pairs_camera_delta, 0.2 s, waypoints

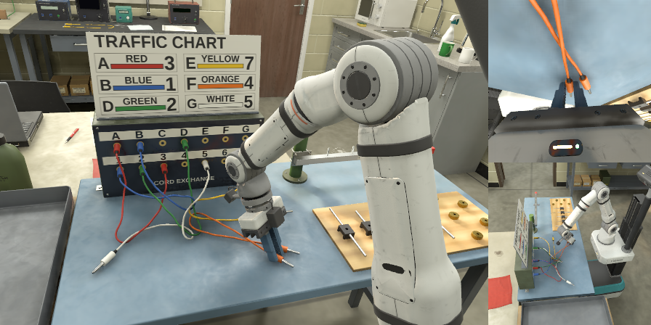R 72 208 801, 31 92 24, 59 -38 71, 15. Base. Camera 1464, 8 -85 -52

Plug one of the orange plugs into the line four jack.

position x=+0 y=+0 z=+0 grip=-15 | base forward=+0 left=+0 turn_left=+0.0
